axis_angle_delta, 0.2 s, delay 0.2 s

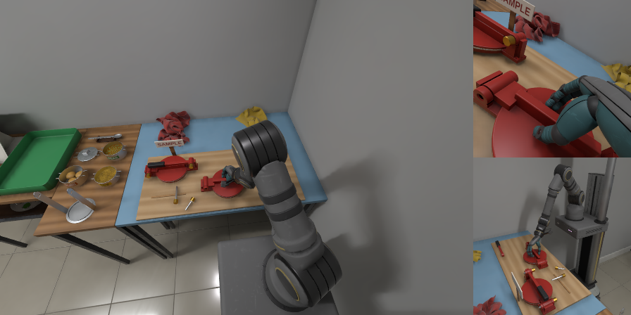R 461 145 49, 0 36 -93, 100 7 2, 35, tips 13 17 104, 18 61 105, 4 66 105. Base. Camera 14 150 777, 61 -8 -79, -13 -99 0

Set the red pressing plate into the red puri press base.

position: 0.0 -0.4 2.2; rotation: 0.01 1.00 0.08 0.1; gripper: 3.3; thumb: 0.0 -0.1 0.0; index: 0.0 0.0 0.0; middle: -0.1 -0.4 0.0
base: 0.0 0.0 0.0
